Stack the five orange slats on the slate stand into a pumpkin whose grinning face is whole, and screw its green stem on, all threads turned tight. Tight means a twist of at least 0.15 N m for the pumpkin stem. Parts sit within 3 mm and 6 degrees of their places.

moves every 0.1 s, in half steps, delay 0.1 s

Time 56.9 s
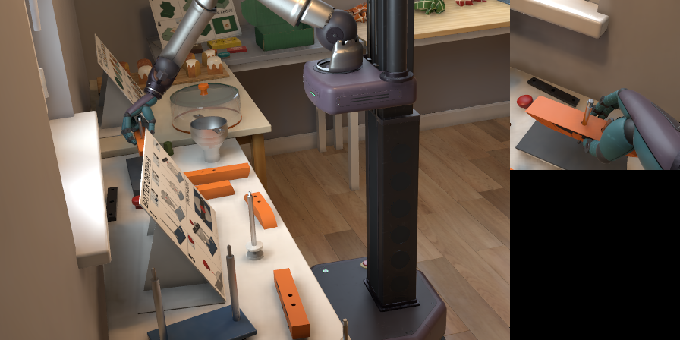C525 R400698742510592461403500476030t514524624i523568626m505569625r490543556l478542551e474581758

R502578499
R502566499
R502552499
R502532499
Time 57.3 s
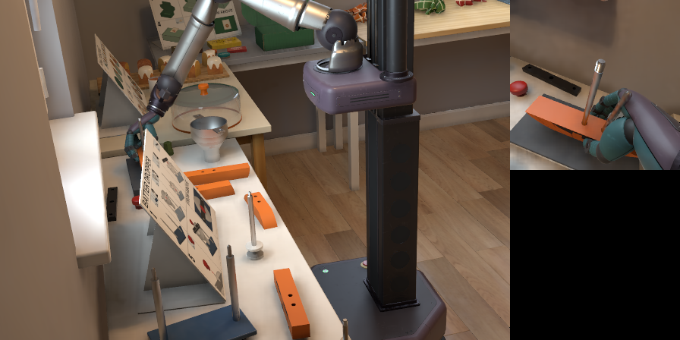C525 R400712742510592461403500476030t514524624i523568626m505569625r490543556l478542551e470592762

R502516499
hold
hold
Rt502526492i499487496m500489496
Rt501509498i500495499m500496499
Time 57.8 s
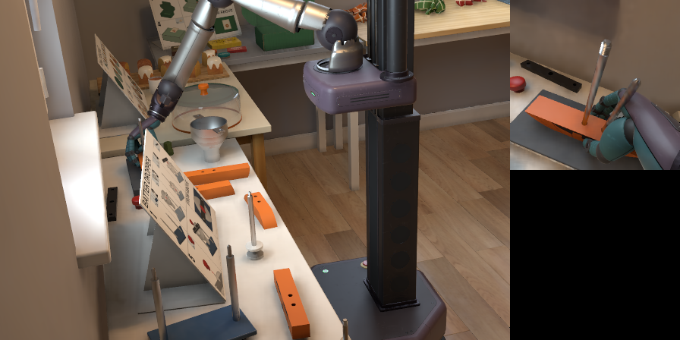C525 R400715742510591461403500476030t514524624i523569626m506569625r490543556l478542551e468595763

Rt500499500i500501500m500501500
Rt500497500i500503500m500503500
Rt500495500i499505500m500505500
Rt500492500i500509500m500509500r500500503l501498503
R503500501t501494500i500507500m500506500r500499504l500499503
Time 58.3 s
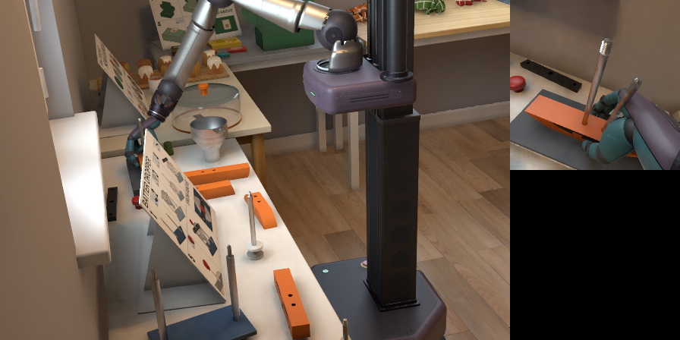C525 R400715742510591461403500476039t514519624i523573626m506573625r490543556l478542551e468595763

Rt501498500i501503500r500498507l501498506
R502498499t501500500i500501500r500499504l500499504
R502492499r499500504
R502484499t500499500i500502499m501502500r500500502l500500502
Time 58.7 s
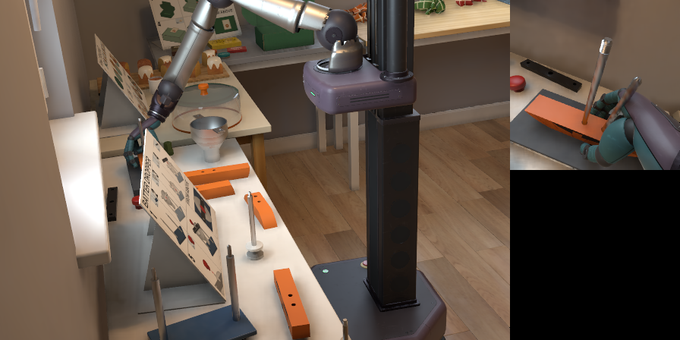C525 R400715742510591461403500476048t515515624i524578626m506578625r490541562l478540556e468595763

R502462499i500501500r500500502
R502440499t500498500i500502500r500500502l501500502
R502410499m500501500r500500502e522434472
R502386499r500499501
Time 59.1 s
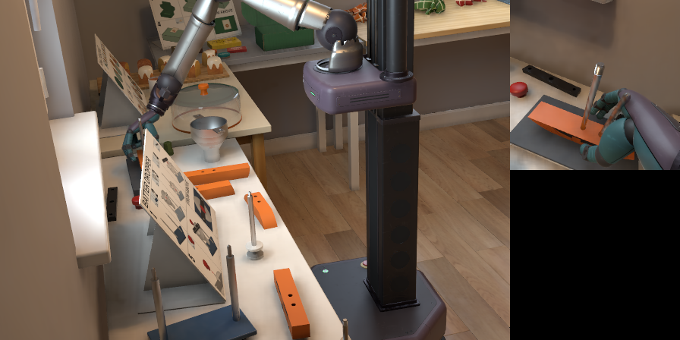C525 R400706742509591461403500476051t515514624i524580626m507580625r490541565l479540559e471588761

R502366499r500499501l500499501
R503356501
R503364501
R504380498
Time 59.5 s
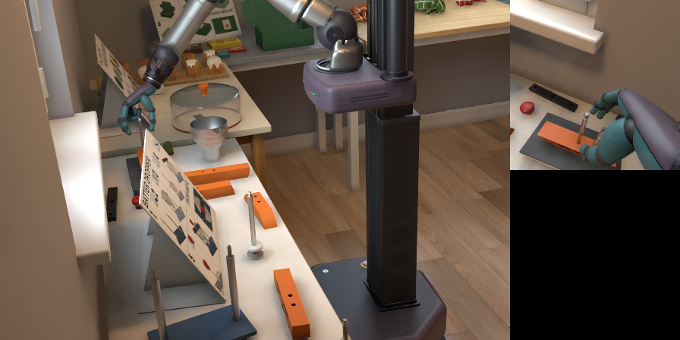C525 R400685742509592461403500477052t515513624i523580626m506580625r490540566l478539560e477576757

R502412499
R502440499
R501468502
hold
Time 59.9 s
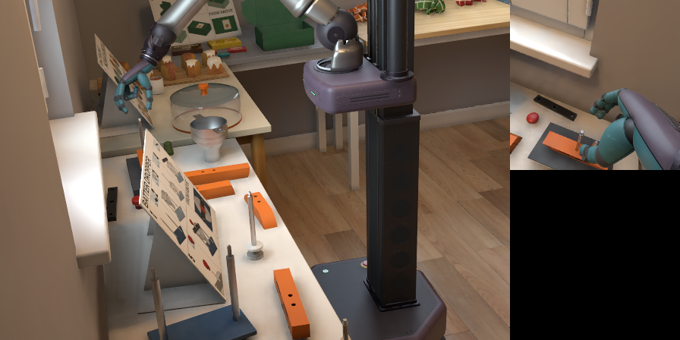C525 R400670742509592461403500476052t515513624i523580626m506580625r490540566l478539560e484566753

hold
hold
R512496497500496500500
R521494492500490500500e504498494
R536492488500480500500
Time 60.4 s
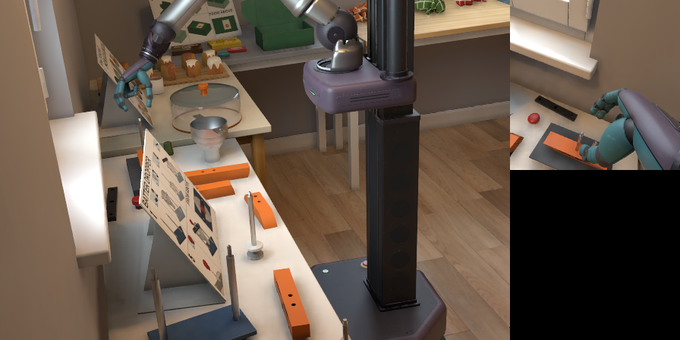C525 R401669742510592461403500475052t515513624i523580626m506580625r490540566l478539560e485565752

R551492483500470500500
R572490475500460500500
R589490469499452498500
R607490463499442498500
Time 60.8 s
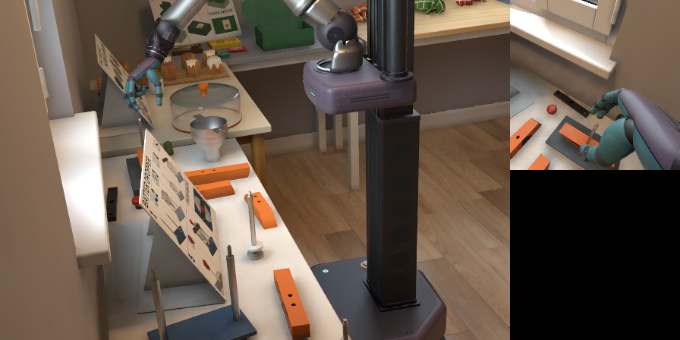C525 R413667738519592465411500454052t515513624i523580626m506580625r490540566l478539560e488562753

R617494458499434498500
R617504458497428499500
R608520461497426499500e492504493
R592542466499426498500
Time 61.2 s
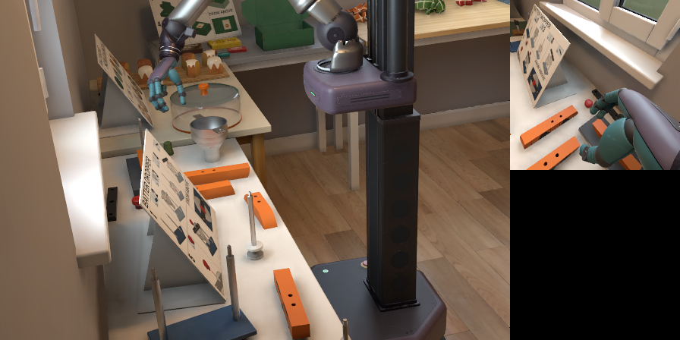C525 R433668731531591475437500422052t515513624i523580626m506580625r490540566l478539560e491559753

R576564469499426498500
R559586475499426498500
R543602482499426498500
R530608488499432498500
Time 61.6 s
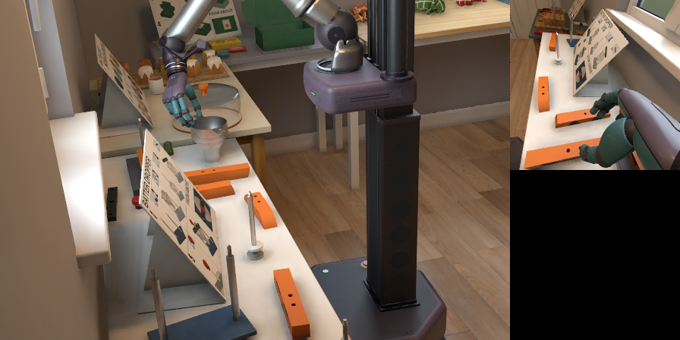C525 R444682727540591491478500402052t515513624i523580626m506580625r490540566l478539560e482568751

R518606492499440498500
R513592494499450498500
R509576496500460500500e457570474
R507556497500472500500e469552477
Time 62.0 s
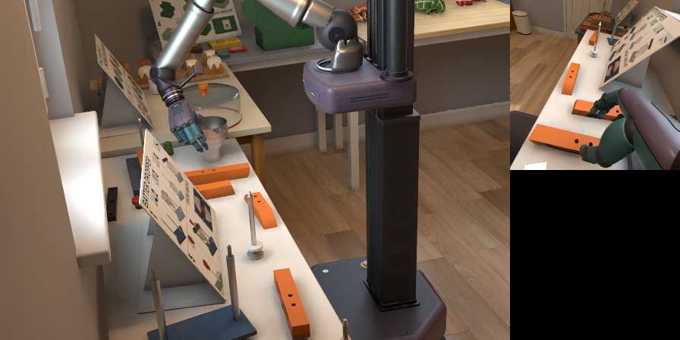C525 R447699726542591504511500401052t515513624i523580626m506580625r490540566l478539560e471583748

R505538497500480500500e481536482
R504520500
hold
hold
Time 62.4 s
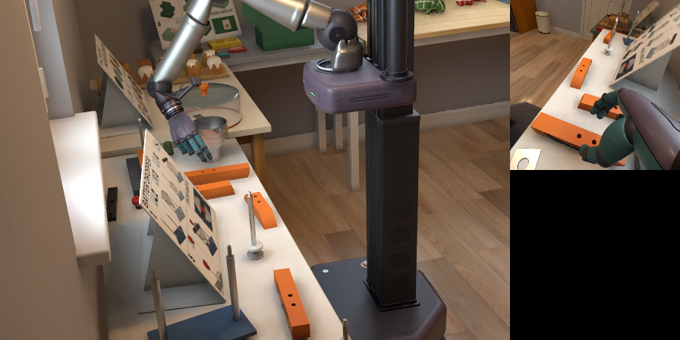C525 R447704726542591508519500402052t515513624i523580626m506580625r490540566l478539560e469588746

R500498500501500502500
hold
hold
R503512501
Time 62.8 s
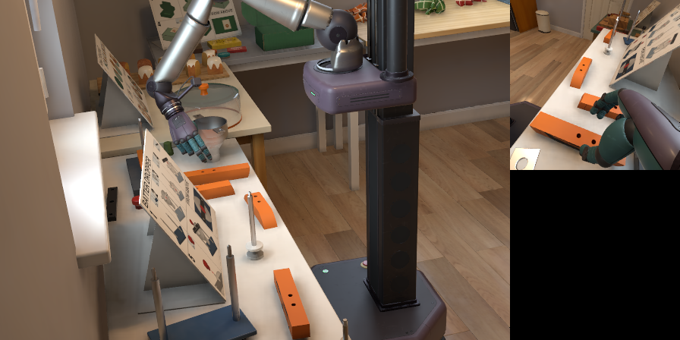C525 R447704726541591508520500402052t515513624i523580626m506580625r490540566l478539560e469588746

R503528501t500501500
R503552501t500506500i500497500m500498500r500500499l500501499
R502568499t500503500m500497500r500500499l501500500
R502570499t500508499i500496499m500496499l501500499
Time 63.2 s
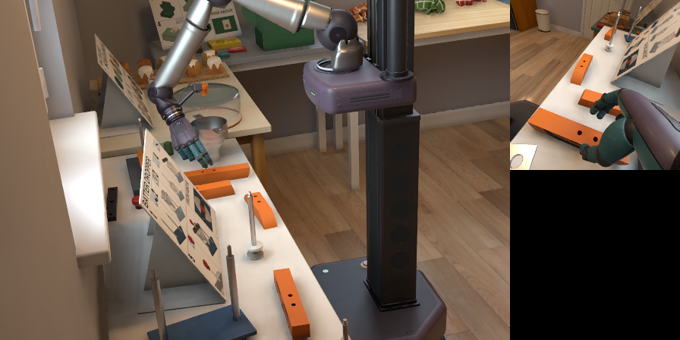C525 R447710726541591508519500402048t515516624i523579626m506579625r490540566l478539559e467591746

R502562499t500499500i500499500m500499500r500500501l500500501
R503544501
R503528501
hold
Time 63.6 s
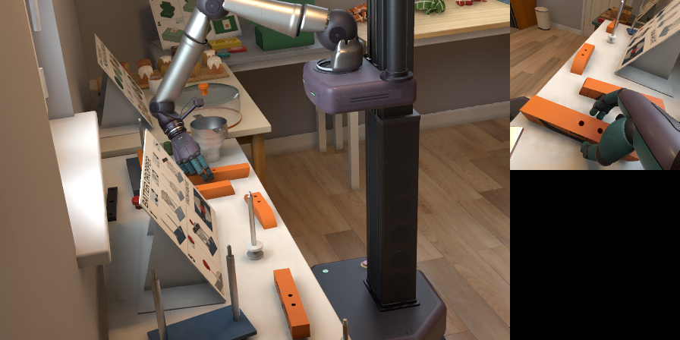C525 R447720726541591508520500402045t515517624i523577626m506577625r490540566l478539560e464600747

hold
hold
Rt500505500i500495500m500495500
hold
Ri500494500m500495500
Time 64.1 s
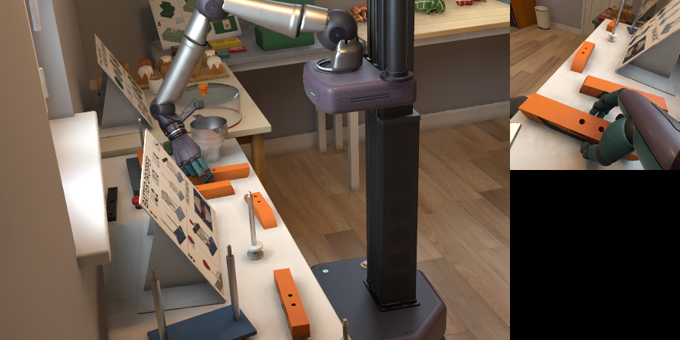C525 R448721726541591508519500402042t515518624i523575626m506575625r490540567l478539560e464601747

Rt500504500i500494500m500495500
Rt500504500i500494500m500495500
Ri500494500m500495500
Rt500505499i500496499m500498499r500500499l501500499
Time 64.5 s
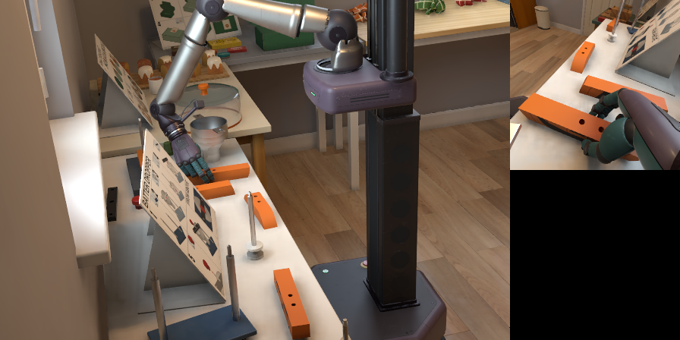C525 R448721726541591508519500402033t515521625i524569626m506570625r490540567l478539560e464601747

Rt501518495i499491497m500493497r500500497l501500498
Rt503531490i498486495m499488495l501500497
Rt504534488i498483495m499485494r500500497
Ri498482494m499484494r500500497l501500497
Rr500500497
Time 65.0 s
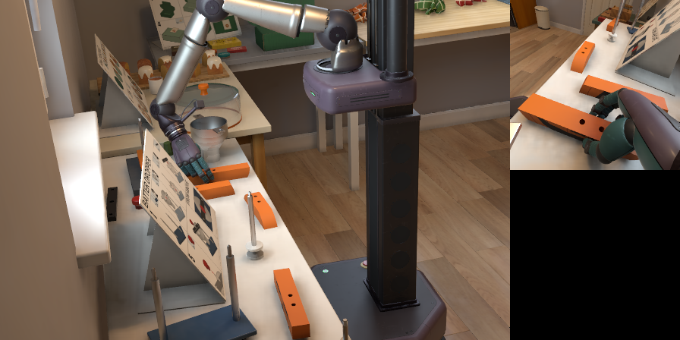C525 R448721726541591508519500402030t515524624i524569625m506569625r490540563l479539557e464601747

Rr500500497l501500498
Rr500500497l500500498
hold
Rt504533488i498482495r500501497l500500498
R500494500
R500482500
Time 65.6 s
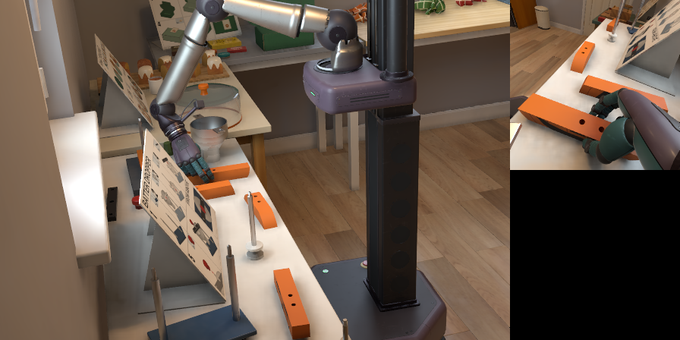C525 R448721726541591508519500402030t515524624i524568625m506569625r490540558l479539553e464601747

R498464501500506500500r499501498l500501499
R494444505500512500500
R486420509500522500500e524438509
R479396512500534500500i497482494r500502499l500501499e533422513
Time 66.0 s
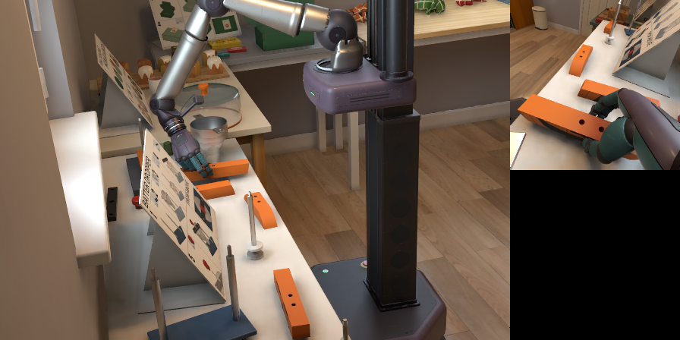C525 R447716726541591507517500401030t515523624i524568626m506569625r490541557l479540552e465597748

R470376516500546500500e544408519
R463362520500558500500e556400525
R452360525500566500500e562404524
R440368528499574498500e562414520
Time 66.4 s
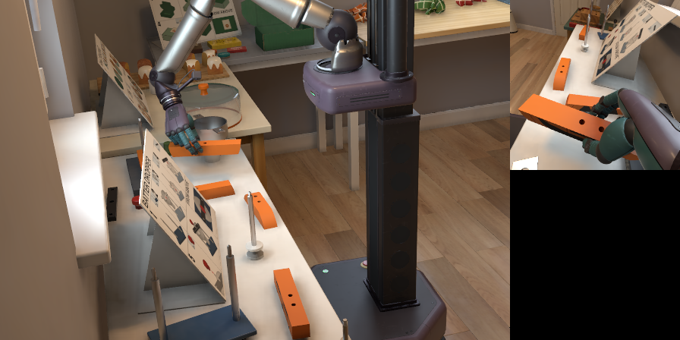C525 R442696728542591497491500400030t515524624i524568625m506569625r490543556l478541551e473581751

R428386534499576498500
R414406538499578498500
R398428546500578500500
R383450548500578500500
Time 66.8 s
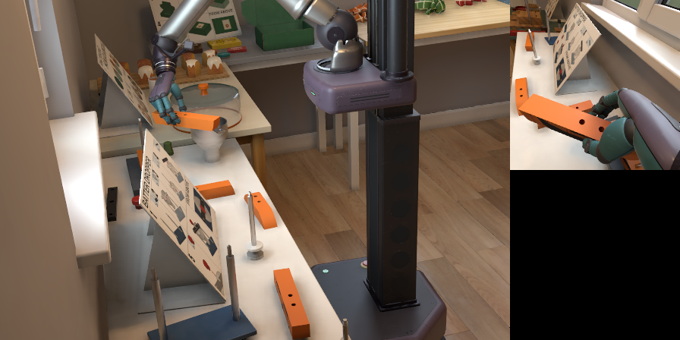C525 R427674734535591476443501418030t515524624i524568625m506569625r490543556l478541551e484567755

R378470550500576500500
R380486550501572502500
R393494545501564502500
R411498537501552502500
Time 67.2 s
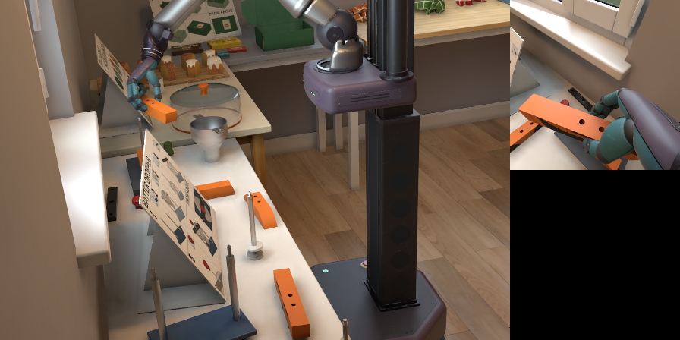C525 R408669741523590464415501447030t515524624i523568625m506569625r490543556l478541551e483568756

R433502527501540502500e483518488
R455504517501528502500
R476504509501518502500
R489502505
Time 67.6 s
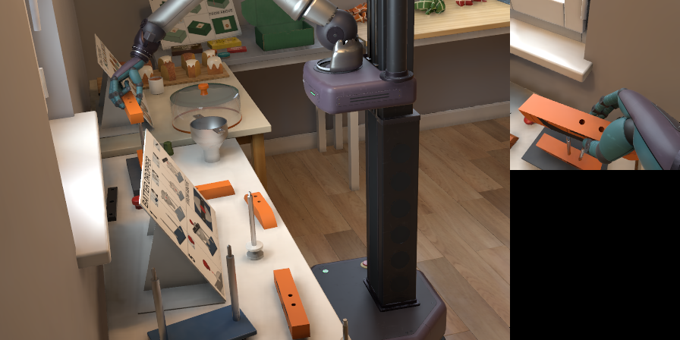C525 R394669746512591459404501472030t515524624i523568625m506569625r490543556l478541551e480571754

hold
hold
hold
R511498495
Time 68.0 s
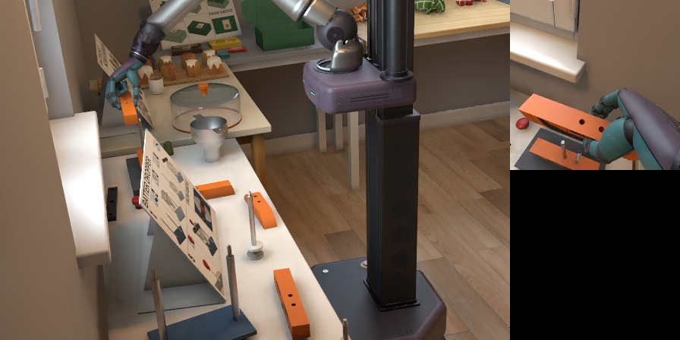C525 R392669747510591459403500476030t515524624i523568625m506569625r490543556l478541551e480571754

R523500492
R537504485497500499500
R545508483
R537510485497500499500
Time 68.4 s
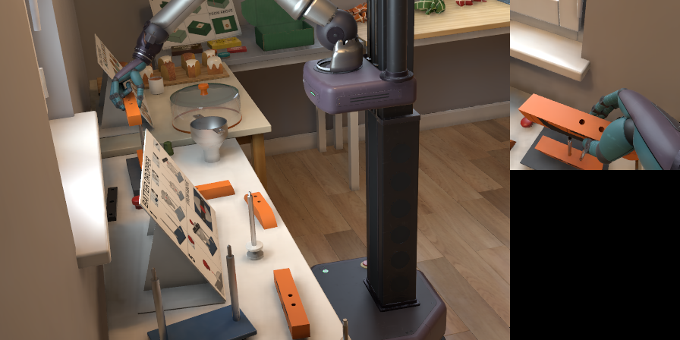C525 R396670745511590459403500476030t515524624i523568625m506569625r490543556l478541551e481570754

R524508491
R512512497
R506512499
R504510500
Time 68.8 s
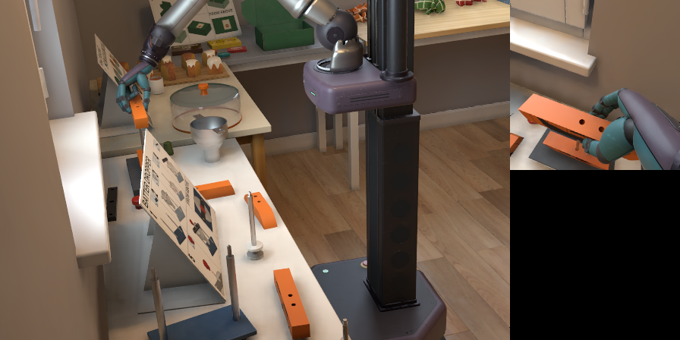C525 R400672743511590458403500476030t515524624i523568625m506569625r490543556l478541551e483568755

R503508501
hold
hold
R502498499
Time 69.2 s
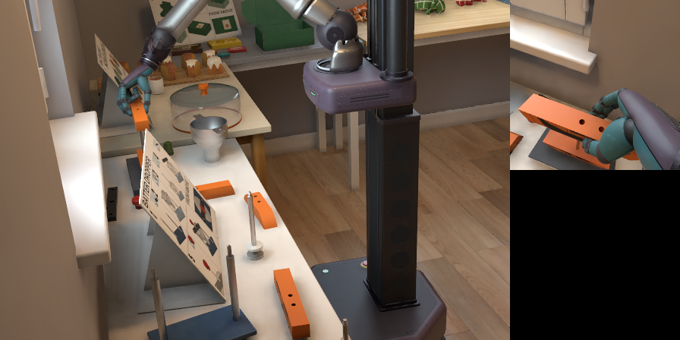C525 R400674743511590458403500476030t515524624i523568625m506569625r490543556l478541551e482569755

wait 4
R501502502
R501504502
R501506502
R503504501
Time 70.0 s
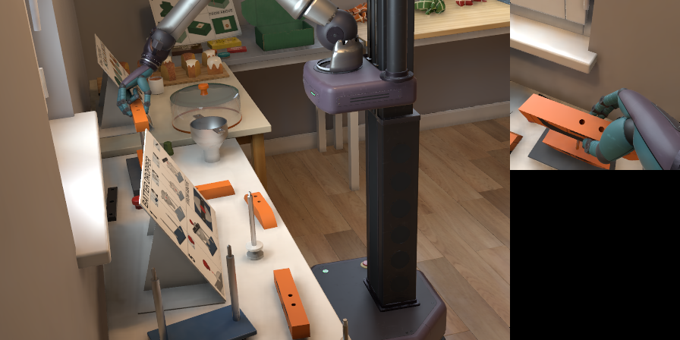C525 R400675743511590458403501476030t515524624i523568625m506569625r490543556l478541551e482569755

hold
R504502500
R504502500
R504504500
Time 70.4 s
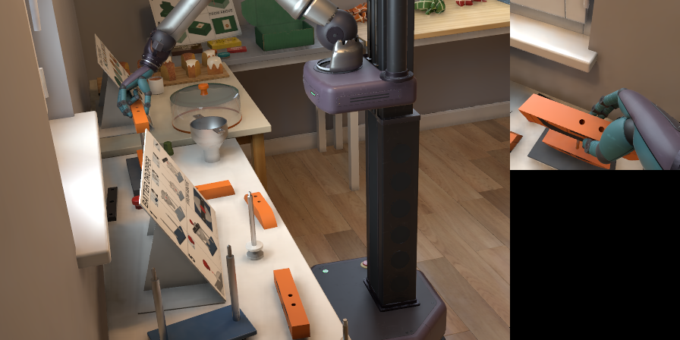C525 R400675743511590458403500476030t515524624i523568625m506569625r490543556l478541551e482570756

hold
R503502501
hold
hold
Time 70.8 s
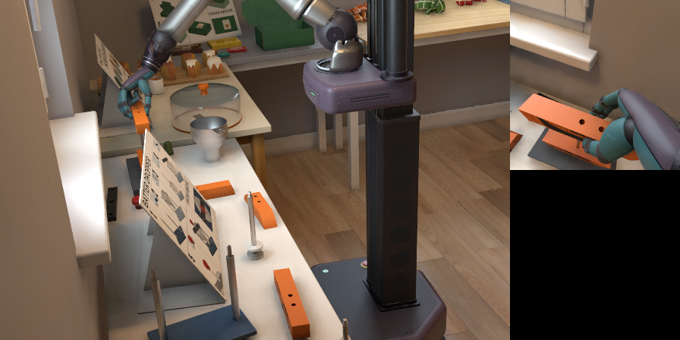C525 R400676743511590458403500476030t515524624i523568625m506569625r490543556l478541551e481570756

hold
R503502501
R502506499
R502518499
R502532499
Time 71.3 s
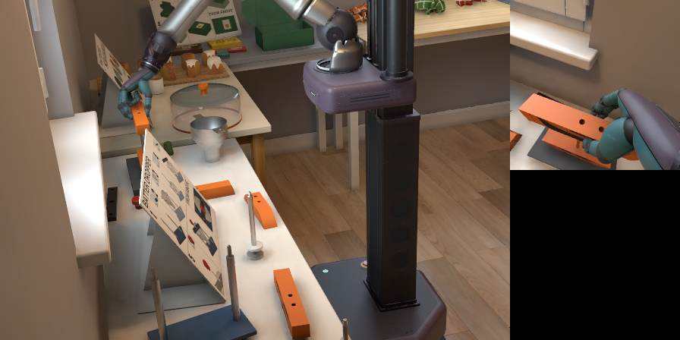C525 R400677743511590458403500476030t515524624i523568625m506569625r490543556l478541551e481570756

R500550500
R500564500e471542509
R502576499
R502580499501500502500
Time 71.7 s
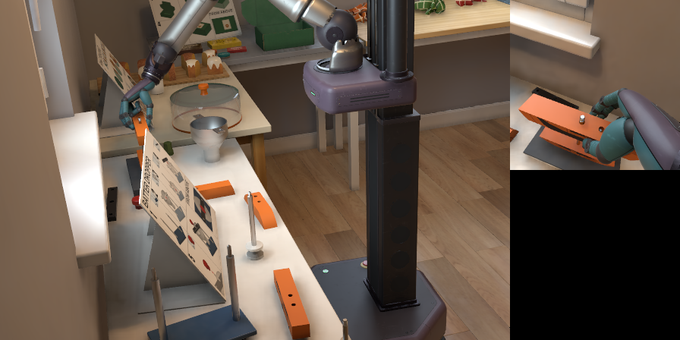C525 R400688743511590458403501476030t515524624i523568625m506569625r490543556l478541551e476577758

R502582499t505533488l500501500
R503578501
R503568501500500500500
R503552501
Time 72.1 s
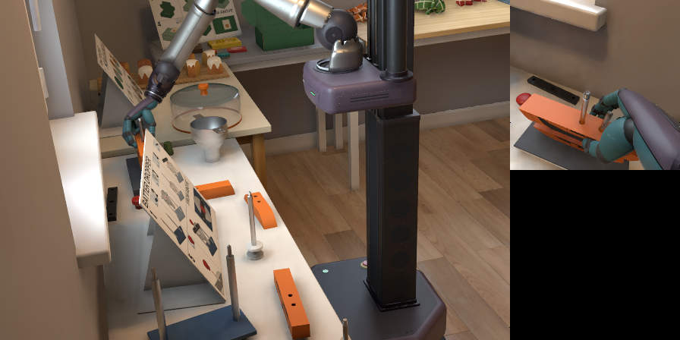C525 R400702743511590458403500476030t515523624i523568625m506568625r490543556l478542551e472587762

R503532501
R500516500
R500506500
hold
